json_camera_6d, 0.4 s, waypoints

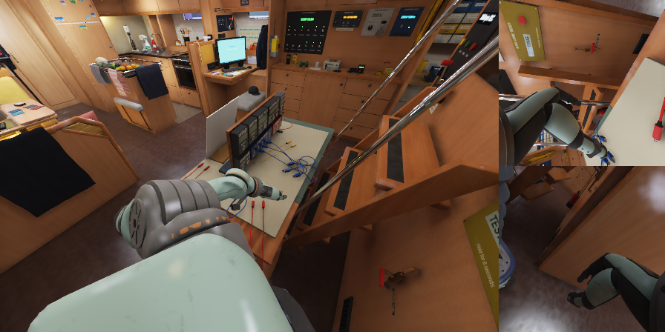R 294 860 352, 3 74 68, 79 -43 43, 13, tips 13 22 105, 13 57 105, 6 37 62. L 90 104 631, 24 11 96, -94 -20 26, 54, tips 13 6 104, 13 -86 105, 5 -36 63. Base. Head 62 42. Camera 1488, -3 -73 -68
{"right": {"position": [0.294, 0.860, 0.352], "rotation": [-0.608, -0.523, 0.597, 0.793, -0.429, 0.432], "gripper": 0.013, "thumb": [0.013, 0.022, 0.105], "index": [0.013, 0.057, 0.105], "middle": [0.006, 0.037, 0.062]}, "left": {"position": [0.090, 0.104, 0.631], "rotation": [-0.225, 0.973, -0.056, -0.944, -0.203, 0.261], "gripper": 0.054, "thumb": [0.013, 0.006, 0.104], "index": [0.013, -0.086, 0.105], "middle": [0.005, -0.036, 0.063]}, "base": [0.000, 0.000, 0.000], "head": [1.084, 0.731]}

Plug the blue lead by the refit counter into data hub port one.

{"right": {"position": [0.294, 0.860, 0.352], "rotation": [-0.609, -0.523, 0.597, 0.793, -0.430, 0.432], "gripper": 0.013, "thumb": [0.013, 0.021, 0.105], "index": [0.013, 0.057, 0.106], "middle": [0.006, 0.037, 0.062]}, "left": {"position": [0.042, 0.102, 0.655], "rotation": [0.087, 0.992, -0.093, -0.995, 0.083, -0.046], "gripper": 0.023, "thumb": [0.013, -0.017, 0.105], "index": [0.013, -0.065, 0.105], "middle": [0.005, -0.036, 0.063]}, "base": [0.000, 0.000, 0.000], "head": [1.084, 0.731]}
